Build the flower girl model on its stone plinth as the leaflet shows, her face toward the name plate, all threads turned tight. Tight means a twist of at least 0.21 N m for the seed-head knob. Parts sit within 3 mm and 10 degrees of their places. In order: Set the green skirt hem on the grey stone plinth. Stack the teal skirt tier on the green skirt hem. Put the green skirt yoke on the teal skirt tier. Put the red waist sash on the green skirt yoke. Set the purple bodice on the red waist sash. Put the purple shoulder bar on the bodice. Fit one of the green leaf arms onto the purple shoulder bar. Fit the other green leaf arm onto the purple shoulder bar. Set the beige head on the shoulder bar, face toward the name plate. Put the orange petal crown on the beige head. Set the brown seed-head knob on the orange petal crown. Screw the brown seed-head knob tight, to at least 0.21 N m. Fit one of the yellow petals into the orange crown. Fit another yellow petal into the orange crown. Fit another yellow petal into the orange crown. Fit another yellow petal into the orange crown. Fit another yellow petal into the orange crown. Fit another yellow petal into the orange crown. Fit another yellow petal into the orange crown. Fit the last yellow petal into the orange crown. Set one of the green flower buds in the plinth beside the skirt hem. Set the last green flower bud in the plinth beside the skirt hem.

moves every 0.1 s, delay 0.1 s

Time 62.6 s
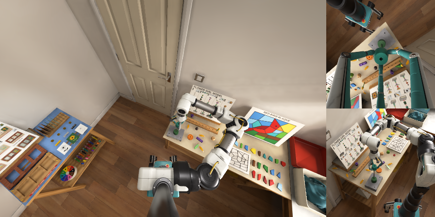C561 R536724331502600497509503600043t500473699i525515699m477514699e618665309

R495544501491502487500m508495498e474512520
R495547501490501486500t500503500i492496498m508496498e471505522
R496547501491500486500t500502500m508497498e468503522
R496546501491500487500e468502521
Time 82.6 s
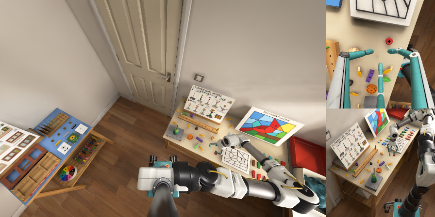C561 R626775290500600500423500437051t500468700i527516699m472516700e645652222

R512513475500521500500
R505507487500514500500
R501503495
hold
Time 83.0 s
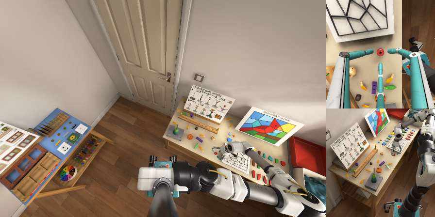C561 R630780282499600500409499458051t500468700i527516699m472516700e644649216

R499499499
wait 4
R498498501
hold
hold
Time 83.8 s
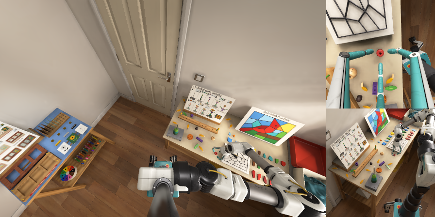C561 R630780282500600500409500459051t500468700i527516699m472516700e644649216

hold
Rt500503500i498499500m503498500
Ri497498499m504498499
Rt500507498i491495498m509495497
Rt500501500i500500501m501500500
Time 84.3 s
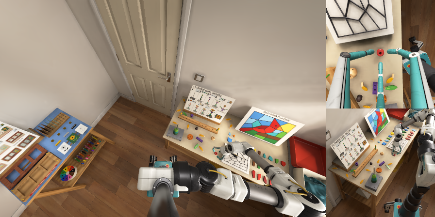C561 R630780282500600500409500459044t500471699i525514699m476514699e644649216

Rt500504500i497498500m504498500
Rt500499501i502501501m498501501
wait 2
R499510499
R499519499500501499500e503511511
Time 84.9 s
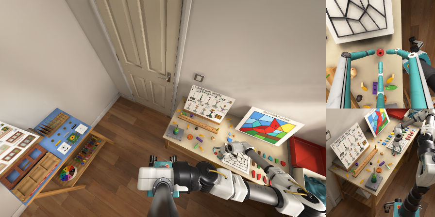C561 R630780282500600500409500459040t500473699i523513700m477513699e644649216

R499521500e504510515
R499515501e503507512
R499508500e502502507
hold
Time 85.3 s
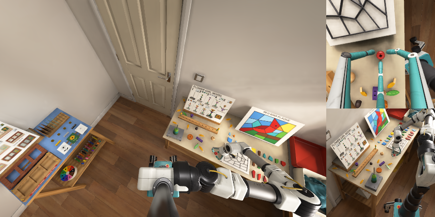C561 R630787282500600500408500460041t500473699i523513700m477513699e645652220

R499500499
hold
hold
Rt500505500i496497500m504498500
Rt500511500i491495500m509495500
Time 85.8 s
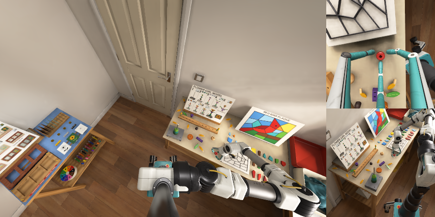C561 R631787282500600500408500460041t500473699i523513699m477513699e645652220

Rt500503499i496497499m504498499
Rt500507498i490494498m509495498
Rt500511497i485492496m514492496
hold
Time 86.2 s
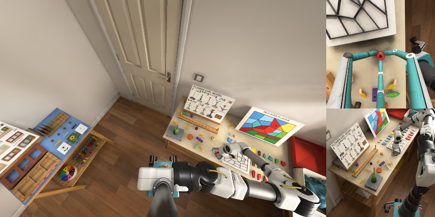C561 R631788282500600500408500460024t500481698i516509698m485509698e645652221

Ri487493496m512493496
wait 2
R498493500500499500500
R494485502500497500500
R479470510500492500500
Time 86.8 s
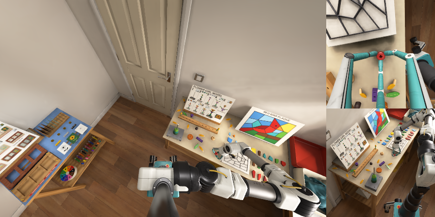C561 R631787282500600500408500460023t500482699i516509699m485509699e645652220

R463457519500488500500
R450450526500486500500
R445449528500486500500
R443450528500487500500
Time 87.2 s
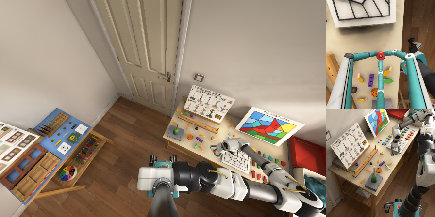C561 R620774288500600500414500449023t500482699i516509699m485509699e645650219

R442451529500488500500
R442451529499488500500
R441452530499488501500
R441453530499488501500
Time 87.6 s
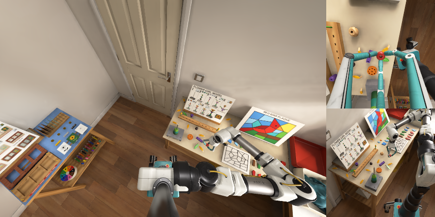C561 R600757298501600500423501436023t500482699i516509699m485509699e647653229

R441454529500488500500
R441454529500488500500e494511569
R440454530500488500500e487507575
R440454530500488500500e480501578
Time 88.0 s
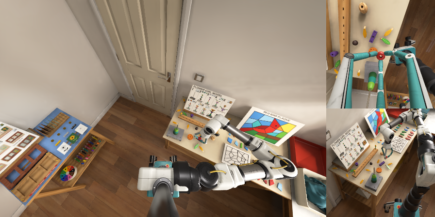C561 R580740309500600500433500425023t500482699i516509699m485509699e646659252

R439456530500488500500e474497578
R438457530500488500500i487491495m513494495e467494577
R438459530500488500500e461489573
R438463530500487500500
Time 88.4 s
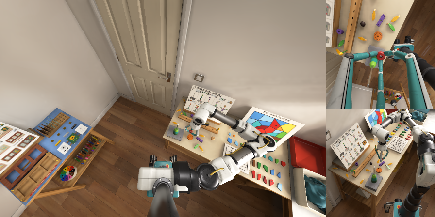C561 R559725320501600500445500416023t500482699i516509699m485509699e637659282

R441469529500486500500
R453482522500488501500i487492495m511493496
R469495514501491501500
R485505505501494501500
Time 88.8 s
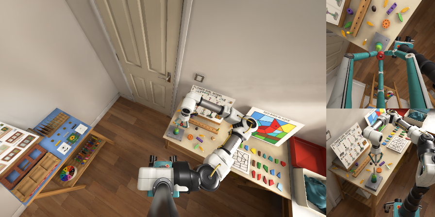C561 R539714330501600499460500409023t500482699i516509699m486509698e621655305

R495508501
R499507499
R499503499500499500500
hold
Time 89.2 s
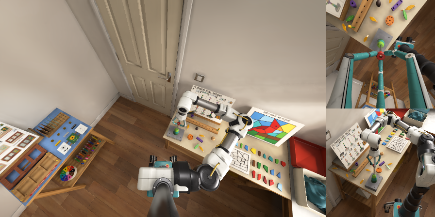C561 R536716332500600500464500407023t500482699i516509699m486509698e619656308

hold
hold
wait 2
Rt500509497i486493495
R499499498
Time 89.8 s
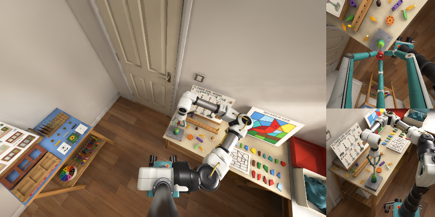C561 R535717332500600500465500406023t500482699i516509699m486509698e619657308

hold
hold
hold
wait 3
R500500499503501502500
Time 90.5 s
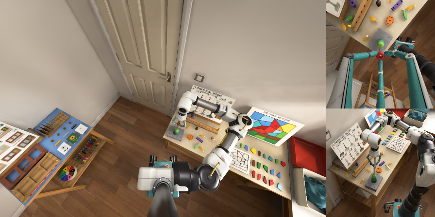C561 R535717331500600500465500406023t500482699i516509699m485509698e619657308

R501501498505501505500
R502502497506501506500
R502503497506501506500
R500506498504501505500
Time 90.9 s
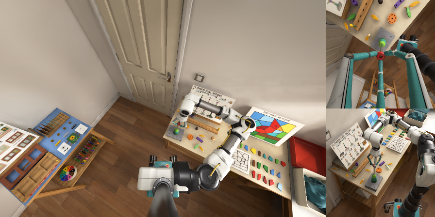C561 R536717332495600505464503407023t500482699i516509699m485509698e622657304

R499509499
R499511499501500501500
R498511499
R499508499
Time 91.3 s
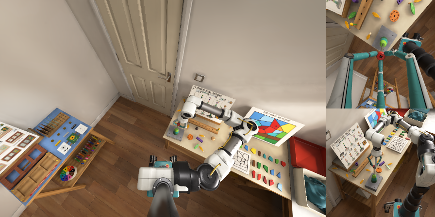C561 R536721332491599508463504407023t500482698i516509699m485509698e625659301

R499504499m513494496
Ri488491496
hold
hold
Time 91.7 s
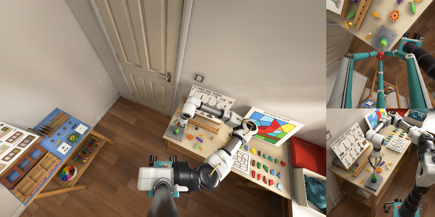C561 R536722332491599508463504407023t500483698i515510699m485509699e625660301

R499497499
R498493499
hold
R499495499500500499500
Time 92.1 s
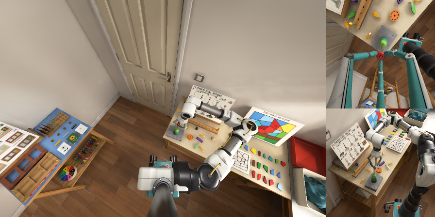C561 R535721332491599508463504407023t500482698i516509699m485509699e625660301

R499500499
R499503499
R499505499
R499505499
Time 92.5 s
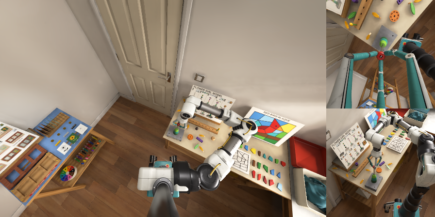C561 R535722332492599508463505407023t500482698i516509699m486509699e625660301

R499504499
hold
Rt500508498i486492495
hold
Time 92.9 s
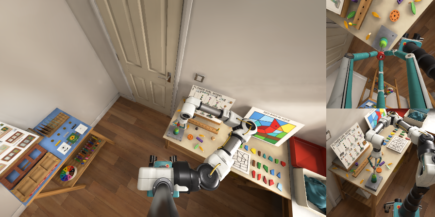C561 R535723332492599508463504407023t500483698i516509699m486510699e625661301

hold
R499508499
R500517499500501500500
R500530499e506512493
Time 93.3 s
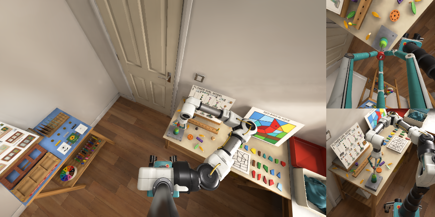C561 R535725332492599508463505407023t500483699i516509699m485510699e625661301

R500538499e505515493
R500543498e505516493
R500544498
R500540498
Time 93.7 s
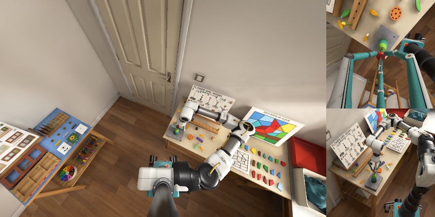C561 R536738332492599508463504407023t500482699i515509699m485509699e626666300

R499533499
R499523499
R499513499i488494496m514491495
R499505499
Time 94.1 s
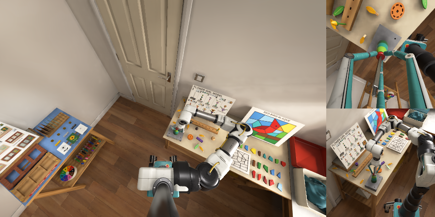C561 R536749331492599508463504407023t500482699i515509699m485510699e625671299

hold
R499500499
hold
hold
